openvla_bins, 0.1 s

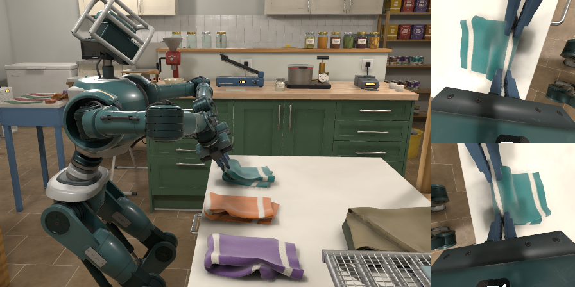R 33 79 1347, 40 68 61, 90 -41 -13, 7. L 34 53 1434, 39 92 -7, -91 40 14, 8. Base. Camera 1312, 0 -96 -28

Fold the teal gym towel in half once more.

125 131 129 128 128 127 12 125 131 129 129 128 127 13 128 128 128
